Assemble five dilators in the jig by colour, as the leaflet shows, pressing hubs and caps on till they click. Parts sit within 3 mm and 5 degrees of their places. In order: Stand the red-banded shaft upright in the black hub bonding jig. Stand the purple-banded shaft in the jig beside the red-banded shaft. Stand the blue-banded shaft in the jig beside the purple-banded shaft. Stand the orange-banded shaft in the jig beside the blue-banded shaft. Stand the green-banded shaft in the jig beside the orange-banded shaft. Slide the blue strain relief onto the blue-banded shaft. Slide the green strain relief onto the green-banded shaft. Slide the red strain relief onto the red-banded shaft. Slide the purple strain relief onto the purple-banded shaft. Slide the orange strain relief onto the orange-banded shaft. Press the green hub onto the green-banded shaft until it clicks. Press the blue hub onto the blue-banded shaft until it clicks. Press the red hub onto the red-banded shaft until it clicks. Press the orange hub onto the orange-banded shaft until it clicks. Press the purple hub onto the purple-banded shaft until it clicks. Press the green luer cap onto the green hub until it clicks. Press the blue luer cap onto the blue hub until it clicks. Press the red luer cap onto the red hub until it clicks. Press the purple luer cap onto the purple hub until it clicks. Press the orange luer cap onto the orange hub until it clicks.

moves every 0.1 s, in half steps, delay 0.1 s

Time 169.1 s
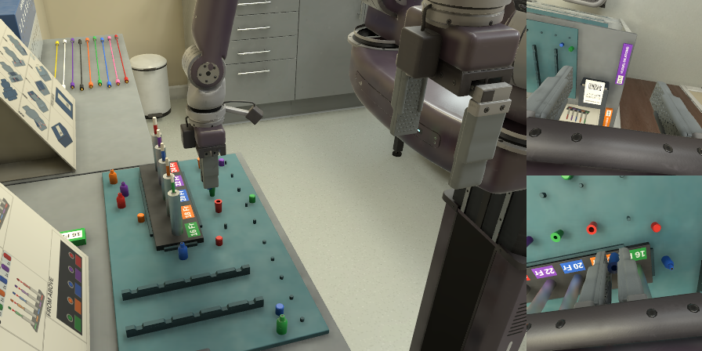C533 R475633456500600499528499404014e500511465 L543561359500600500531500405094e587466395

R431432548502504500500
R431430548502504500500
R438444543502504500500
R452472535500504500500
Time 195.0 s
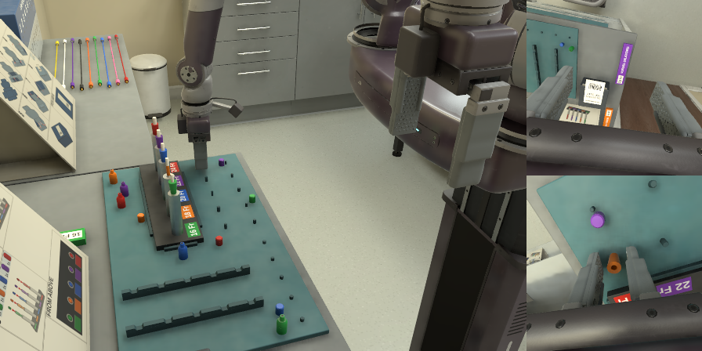C533 R465655507501600500513500401022e489532501 L542561359500600500531500405094e587466395

hold
R502482498
R501452496500498500500
R499428482e519440483
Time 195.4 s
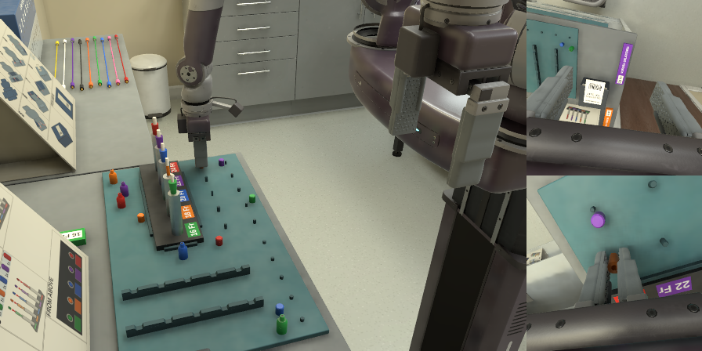C533 R465654507501600500513500401014e490531501 L542561359500600500531500405094e587466395

R497418459500496500500e526434466
R492422436500494500500e518438450 Le498500500
R489432419
R486440411498496500500
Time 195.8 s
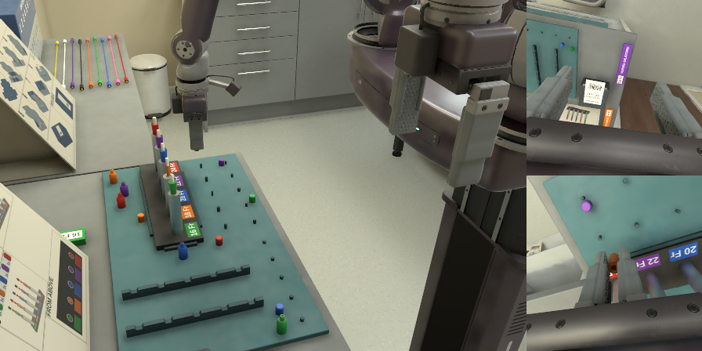C533 R464638499500600501516501401014e494518494 L543561359500600500531500405094e587465395

R487442409498494500500
R484442410
R486442411498496498500
R486442411498496498500
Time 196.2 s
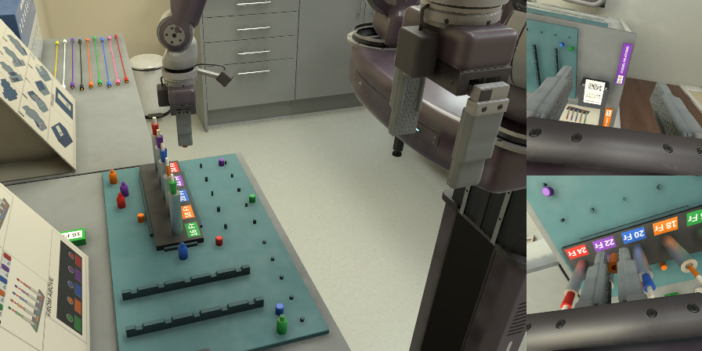C533 R461626480499600501519501402014e497508481 L542561359500600500531500405094e587465395

R487440409498494500500
R489456421
R492484440498496500500
R494502463
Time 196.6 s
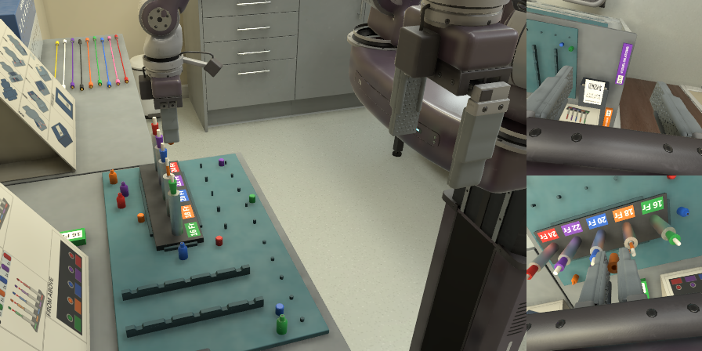C533 R458614461500600501522501403014e501503471 L542561359500600500531500405094e587465395

R497502483
hold
hold
hold
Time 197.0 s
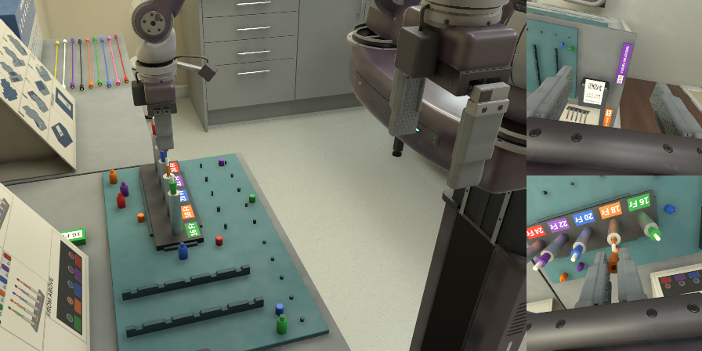C533 R456615456500600500523500403014e500504469 L542561359500600500531500405094e587465395

hold
R502512500
R502524500
R502526502
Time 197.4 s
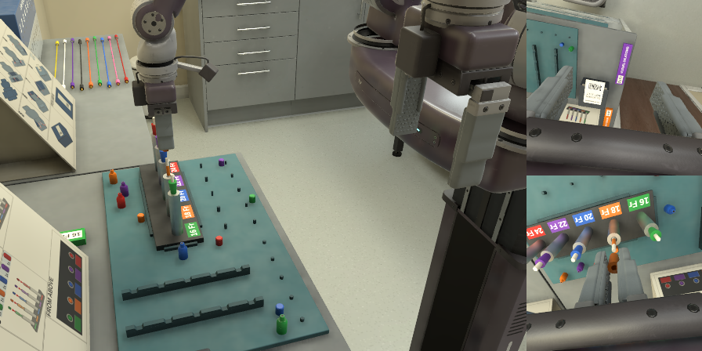C533 R457616456500600500523500403014e500505468 L543561359500600500531500405094e587465395

R502522502
R504512501
hold
hold
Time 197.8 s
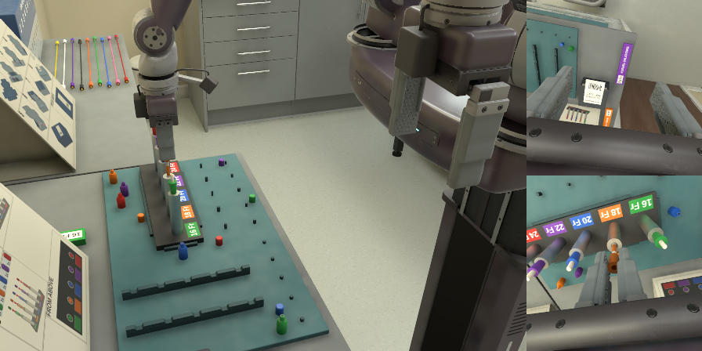C533 R457621456500600500523500403014e498508468 L542561359500600500531500405094e587465395

hold
R502522500
R500542500
R500540500
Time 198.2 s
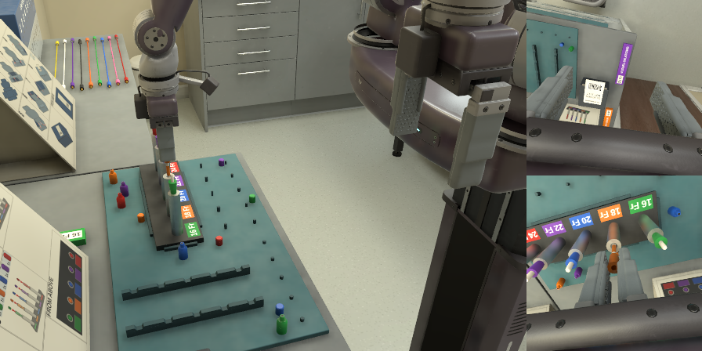C533 R457623456500600500523500403014e497509468 L543561359500600500531500405094e587465395

R502528502
R502512502
hold
hold
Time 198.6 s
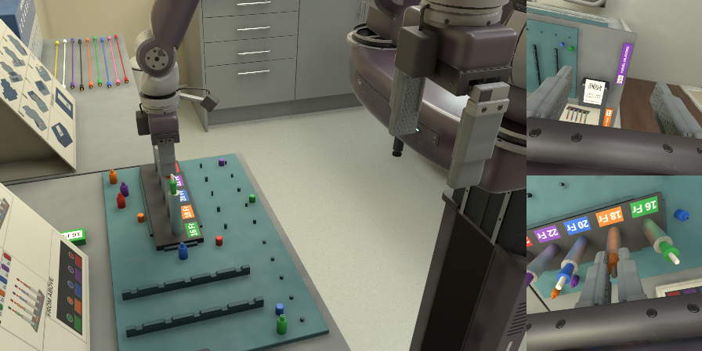C533 R457629456500600500523500403014e495514467 L542561359500600500531500405094e587465395

hold
R502498500
hold
R502498500500500500517
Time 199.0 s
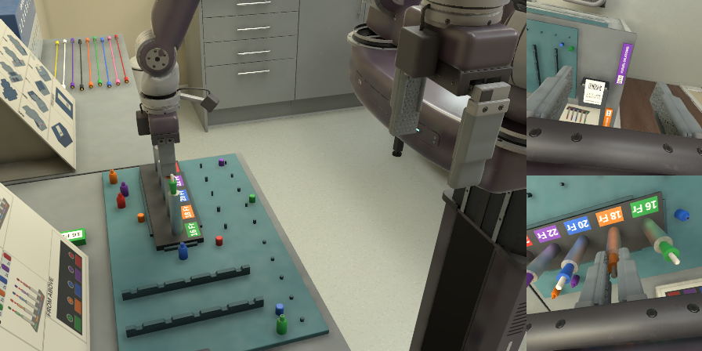C533 R457629456500600500523500403014e495514467 L542561359500600500531500405094e587465395

hold
hold
hold
R502496500
R505470497500496500500
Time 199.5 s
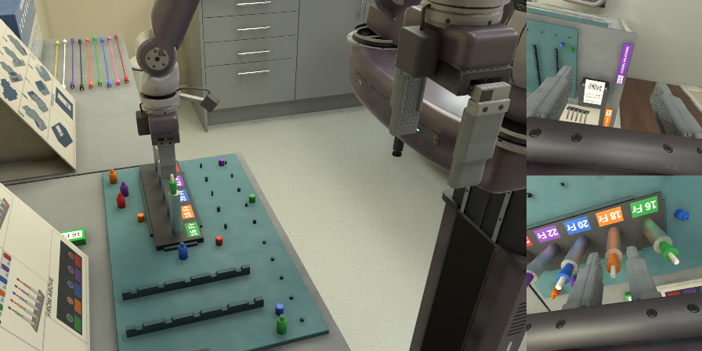C533 R457629456500600500523500403031e495514467 L542561359500600500531500405094e587465395

R510438491500490500500
R527432470500484500500
R548446443500482500500
R561468427500482500500
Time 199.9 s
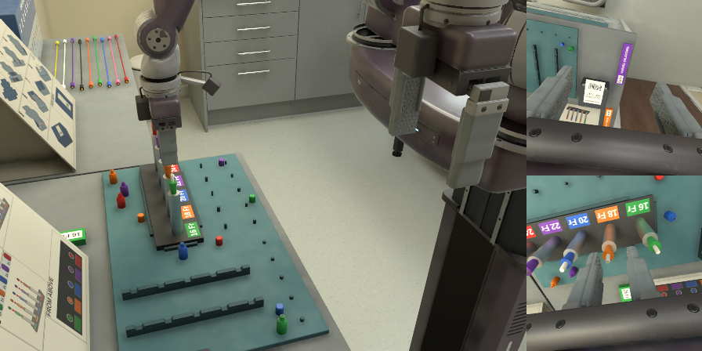C533 R459619453500600500530500405031e500506466 L542561359500600500531500405094e587465395

R564488419500482498500
R564498415500482498500
R564500415500482500500
R566506416498482500500
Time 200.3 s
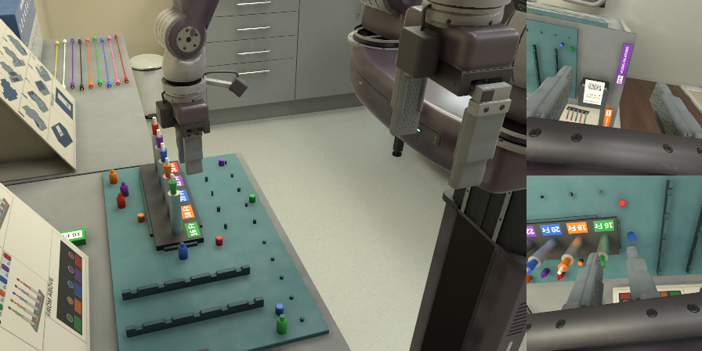C533 R472616436500600501542501409031e508502456 L543561358500600500531500405094e587465395

R568514418498484498500
R566526420498484498500
R561538423498482500500
R559548424498482500500
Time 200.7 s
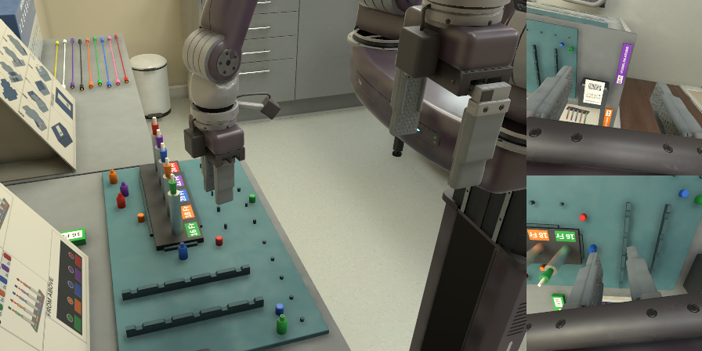C533 R486619418500600501553501415031e515504445 L543561358500600500531500405094e587465395

R559554426498484500500
R558556428498484498500
R558554430498484498500
R556554430498482500500
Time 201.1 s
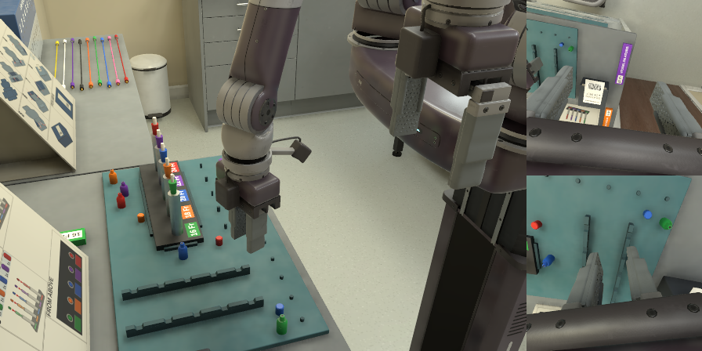C533 R498630402500600501563501423031e520514432 L543561358500600500531500405094e587465395

R556554430498482500500
R546556445498486500500
R528554466496490499500
R515538484496492499500
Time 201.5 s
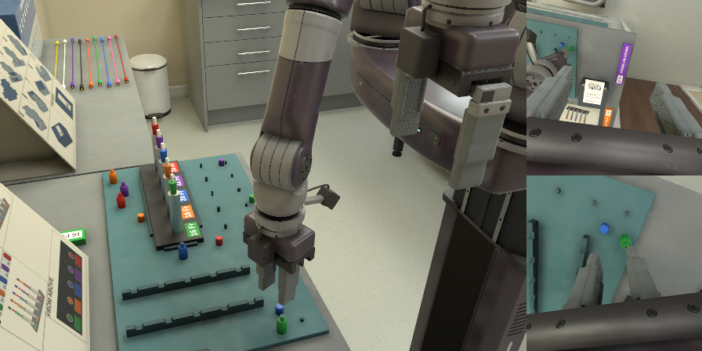C533 R509642388500600502572501430031e526526422 L543561358500600500531500405094e587465395

R505514497
hold
hold
hold
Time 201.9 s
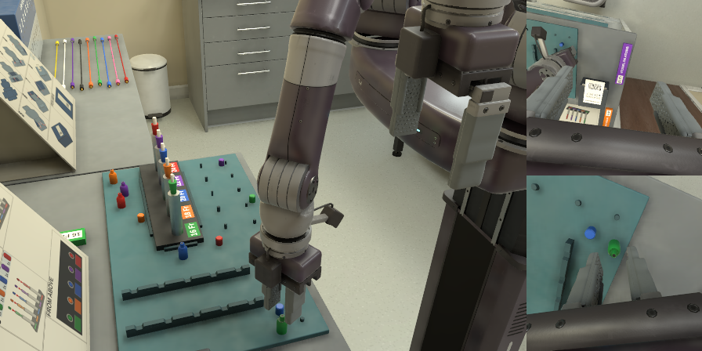C533 R511647386500600500574500433031e526531420 L542561358500600500531500405094e587465395

hold
R502520502
R502538502
R502544502
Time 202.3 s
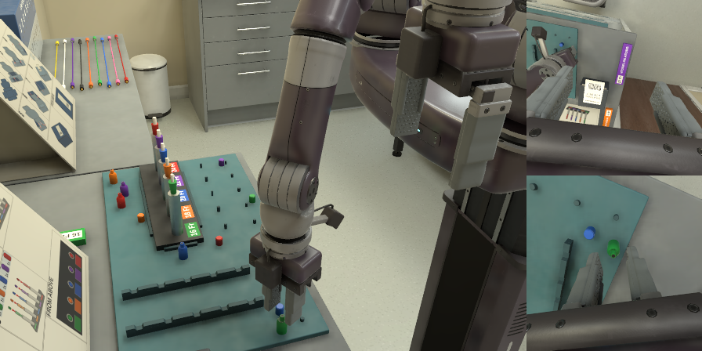C533 R511649386500600500574500433031e526532420 L543561358500600500531500405094e587465395

R502536502
R502522502
hold
hold
